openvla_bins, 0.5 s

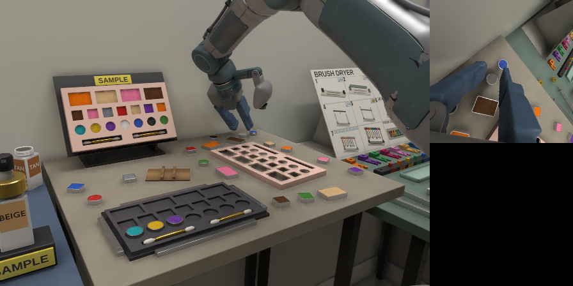R 92 -54 998, 40 66 64, 87 -5 -49, 29. Base. Camera 291, 2 -95 -31

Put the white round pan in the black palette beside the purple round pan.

128 138 131 128 128 128 83 128 128 128
